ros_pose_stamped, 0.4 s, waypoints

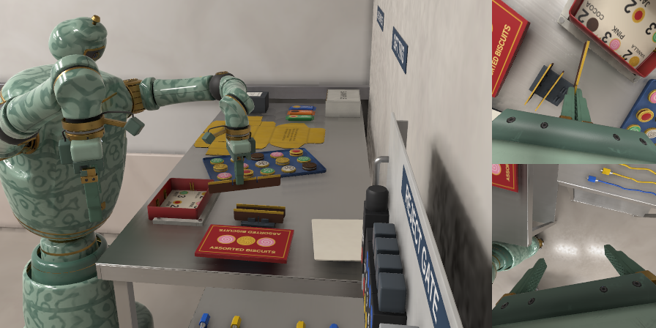R 641 -437 268, 0 1 -100, 71 -70 -1, 110. L 599 116 97, 0 0 -100, -67 74 0, 2. Base. Camera 1315 -1041 651, -48 80 -35, 86 50 -3
right_pose: {position: {x: 0.6411, y: -0.4374, z: 0.2685}, orientation: {x: -0.922, y: -0.387, z: -0.001, w: 0.004}}
right_gripper: {position: 0.1100}
left_pose: {position: {x: 0.5991, y: 0.1156, z: 0.0972}, orientation: {x: -0.361, y: 0.933, z: -0.002, w: 0.001}}
left_gripper: {position: 0.0019}
base: {forward: 0.0000, left: 0.0000, turn_left: 0.000}

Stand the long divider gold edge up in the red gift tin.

right_pose: {position: {x: 0.6411, y: -0.4374, z: 0.2686}, orientation: {x: -0.922, y: -0.387, z: -0.002, w: 0.004}}
left_pose: {position: {x: 0.5354, y: 0.0974, z: 0.0958}, orientation: {x: -0.559, y: 0.829, z: -0.002, w: 0.000}}
left_gripper: {position: 0.0002}
base: {forward: -0.0001, left: 0.0000, turn_left: 0.000}
